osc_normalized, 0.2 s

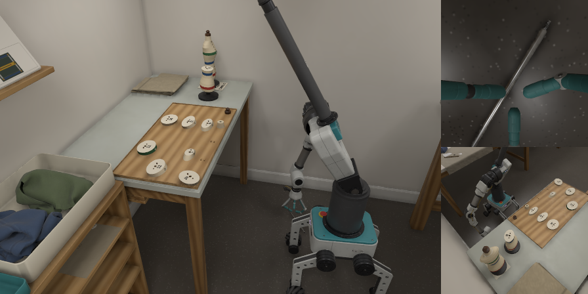R 198 -441 24, 0 0 -100, -90 -44 0, 24, tips 0 -18 167, 16 9 168, -16 9 167. Base. Camera 385 1278 1652, 14 -83 -55, -99 -15 -3

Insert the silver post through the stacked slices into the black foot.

[-0.001, -0.002, -0.012, 0.000, 0.000, 0.000, 0.73, 0.000, 0.000, 0.000, 0.000, 0.000, 0.000, 0.000, 0.000, 0.000, 0.000, 0.000, 0.000]
